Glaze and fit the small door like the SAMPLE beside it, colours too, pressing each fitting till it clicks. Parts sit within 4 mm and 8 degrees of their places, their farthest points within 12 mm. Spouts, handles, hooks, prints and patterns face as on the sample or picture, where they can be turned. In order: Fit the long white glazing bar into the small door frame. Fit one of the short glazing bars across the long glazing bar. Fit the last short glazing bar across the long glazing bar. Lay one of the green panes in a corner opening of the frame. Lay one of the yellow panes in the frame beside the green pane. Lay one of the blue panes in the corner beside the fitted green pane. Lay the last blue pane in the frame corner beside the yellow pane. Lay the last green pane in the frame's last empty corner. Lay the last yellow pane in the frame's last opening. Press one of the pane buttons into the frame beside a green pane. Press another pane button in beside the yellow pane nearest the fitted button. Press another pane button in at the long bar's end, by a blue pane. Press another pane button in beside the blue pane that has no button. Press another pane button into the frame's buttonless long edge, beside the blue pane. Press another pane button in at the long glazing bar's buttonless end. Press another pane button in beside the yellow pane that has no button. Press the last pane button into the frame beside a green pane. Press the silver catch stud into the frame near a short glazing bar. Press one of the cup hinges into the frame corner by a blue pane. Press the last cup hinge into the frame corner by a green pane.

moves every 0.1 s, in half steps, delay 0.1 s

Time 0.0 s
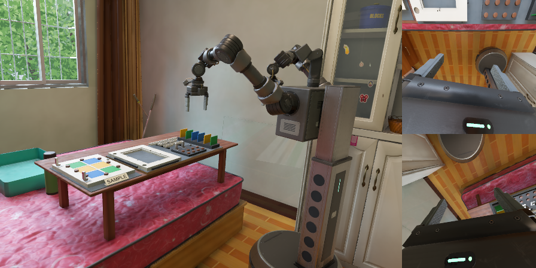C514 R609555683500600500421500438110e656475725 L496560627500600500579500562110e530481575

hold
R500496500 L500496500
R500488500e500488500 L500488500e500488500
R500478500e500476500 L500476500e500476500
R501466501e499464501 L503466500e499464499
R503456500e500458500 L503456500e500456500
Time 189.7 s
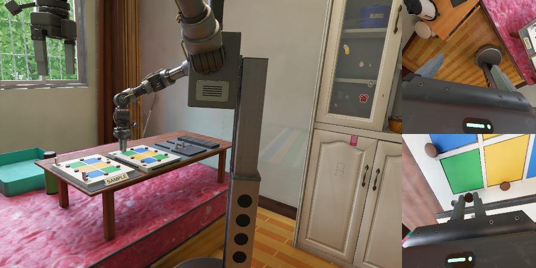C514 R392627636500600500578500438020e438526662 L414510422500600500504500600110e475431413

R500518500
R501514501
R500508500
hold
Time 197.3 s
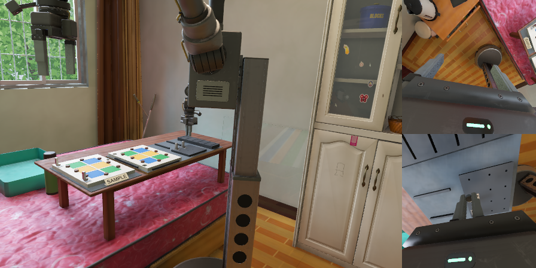C514 R480615699500600500578500438013e514493704 L414510422500600500504500600110e475431413

R386500431
R383502428e419554494
R387500427
R386498428
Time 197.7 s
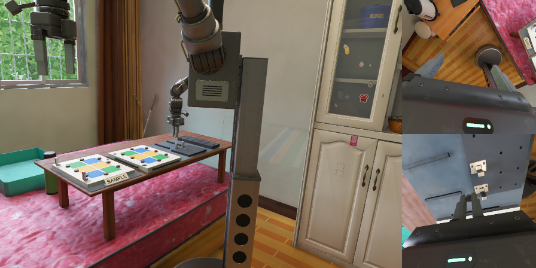C514 R458615686500600500578500438013e499503703 L414510422500600500504500600110e475430413

R390500427
R394504434
R414518445
R440532461
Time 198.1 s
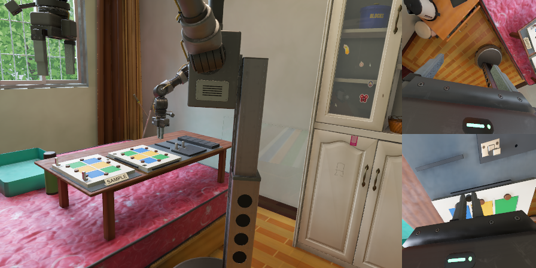C514 R439615674500600500578500438013e485510699 L414510422500600500504500600110e475430413

R469544478
R487548490
R499534499
hold
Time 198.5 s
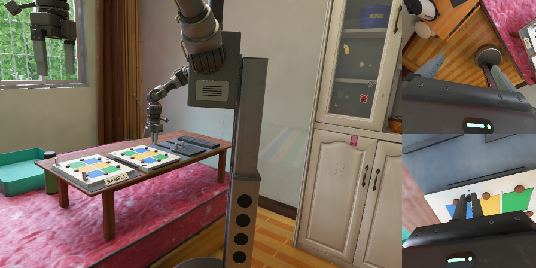C514 R433624670500600500578500438013e475518694 L414510422500600500504500600110e475430413

hold
hold
hold
hold
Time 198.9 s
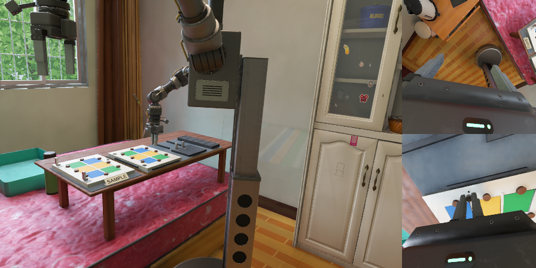C514 R433624670500600500578500438013e475518694 L414510422500600500504500600110e475430413

hold
R500510503
R499520501e493504496
R500524500
R497520500
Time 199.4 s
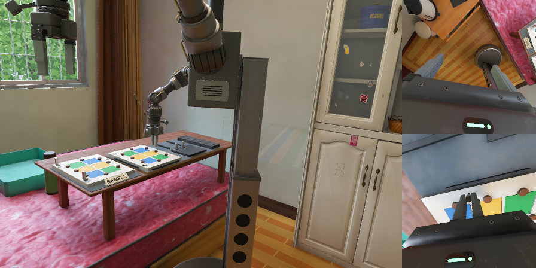C514 R433627670500600500578500438013e474519693 L414510422500600500504500600110e475431413

R500518500
R500514500
R500508500
hold
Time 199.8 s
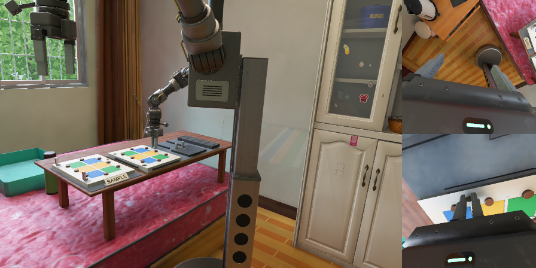C514 R433630670500600500578500438013e474521692 L414510422500600500504500600110e475431413

hold
hold
R500506500
R500512500
R500516500
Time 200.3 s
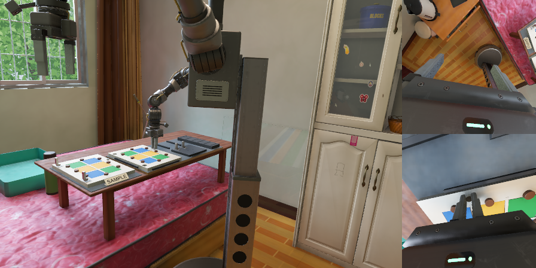C514 R433632670500600500578500438013e473521692 L414510422500600500504500600110e475431413

R500516500
hold
R500516503
hold
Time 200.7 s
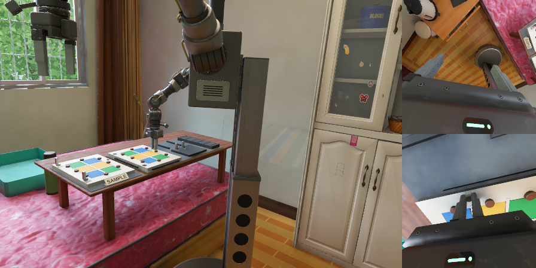C514 R433632670500600500578500438013e473522692 L414510421500600500504500600110e475431413

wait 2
R501508501500500500513
R500502500
R500500500
hold
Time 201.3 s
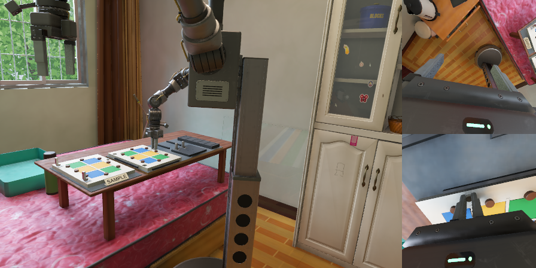C514 R433632670500600500578500438026e473522692 L413510422500600500504500600110e475431413

hold
hold
hold
hold
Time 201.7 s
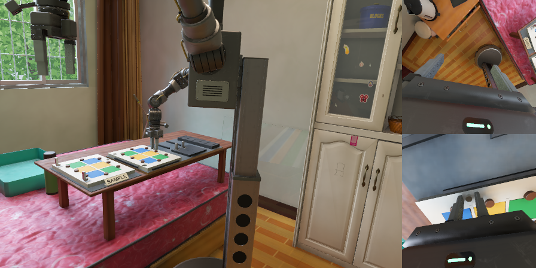C514 R433632670500600500578500438026e473522692 L414510422500600500504500600110e475430413

hold
hold
R501478501
R501452501
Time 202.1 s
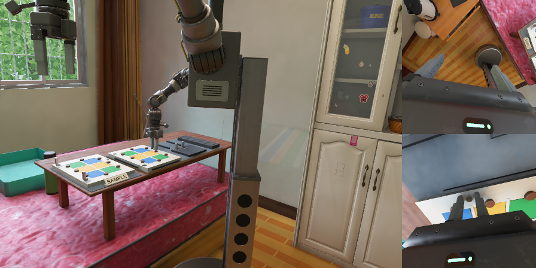C514 R433631670500600500578500438026e474521692 L414510422500600500504500600110e475431413

R503424503
R513414507500500500506
R538430518
R567458531
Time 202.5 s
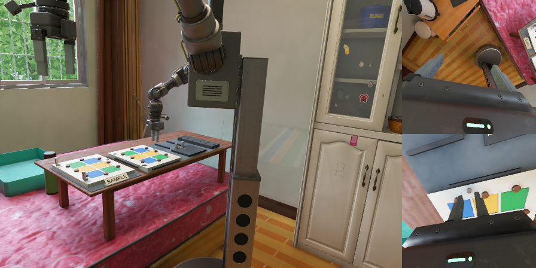C514 R435616671499600500578501438030e480513697 L414510422500600500504500600110e475431413

R598484548
R617494557
R631498563
R628500560
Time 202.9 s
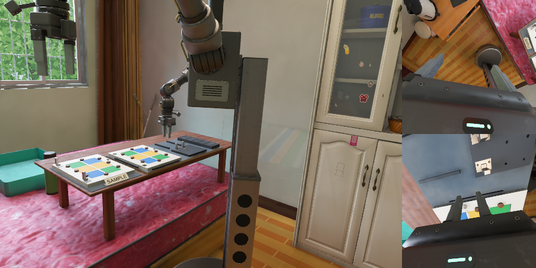C514 R457614682500600500578500438032e499504703 L414510422500600500504500600110e475431413

R618502556
R597506546
R563520530
R531532516
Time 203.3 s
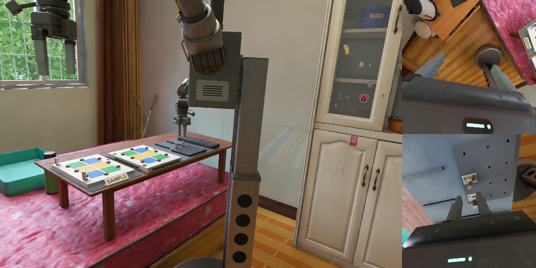C514 R477615691500600500578500437032e512495704 L414510422500600500504500600110e475431413

R509528506
hold
hold
hold
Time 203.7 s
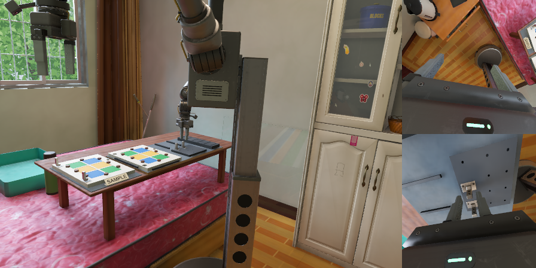C514 R478619692500600500578500438032e511497704 L413510422500600500504500600110e475431413

hold
hold
R500518500
R500536500
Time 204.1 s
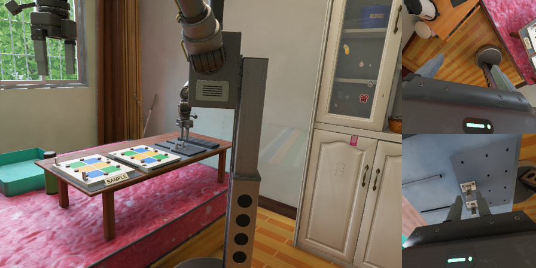C514 R478619692500600500578500437032e510498704 L414510422500600500504500600110e475431413

R500550500
R500552500
R500548500
R500540500
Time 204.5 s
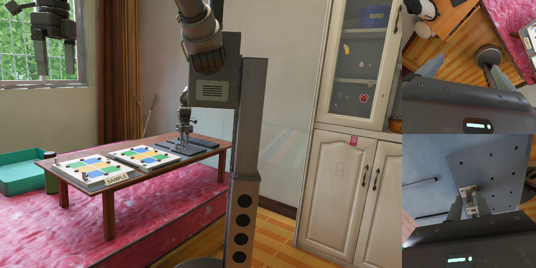C514 R478629692500600500578500438032e505505703 L414510422500600500504500600110e475431413

R501524499
hold
hold
R500498500500500500468
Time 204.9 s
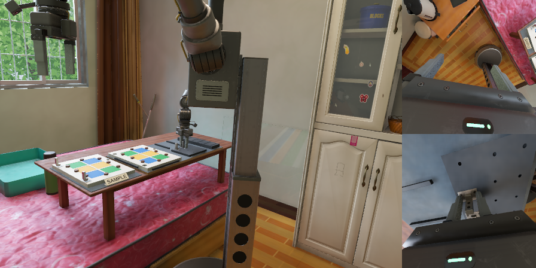C514 R478633692500600500578500438032e504507703 L414510422500600500504500600110e475431413

hold
hold
hold
hold
hold
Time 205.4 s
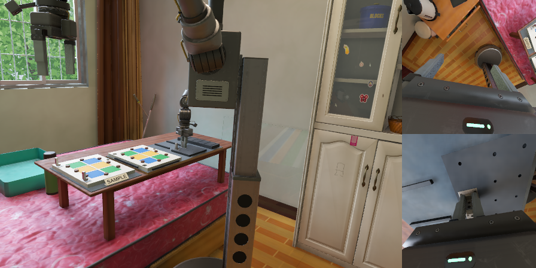C514 R478632692500600500578500438014e504507703 L414510422500600500504500600110e475431413

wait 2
R500478500
R499454499
R499426496
R493414485
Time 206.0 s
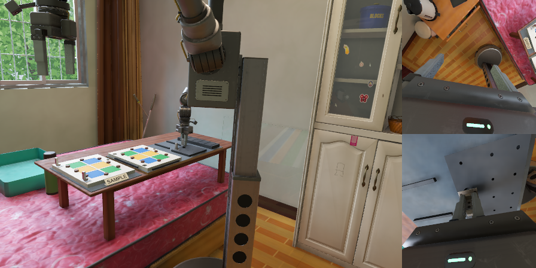C514 R478625691500600500578500438014e507501704 L414510422500600500504500600110e475431413

R482430461
R465458430
R450486399
R437496381e425552491
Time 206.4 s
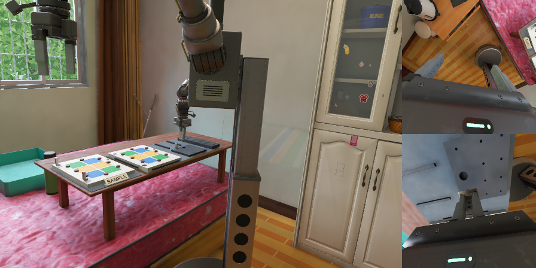C514 R472615679499600500578500437014e507500704 L414510422500600500504500600110e475431413

R437502372
R434498372
R438500368
R436500368
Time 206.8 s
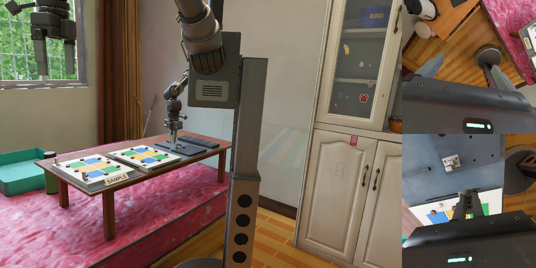C514 R459615654500600500578500438014e486512699 L414510422500600500504500600110e475431413

R437500367e360562429
R437500370e360552415
R437500370e360540400
R437500367e354514386
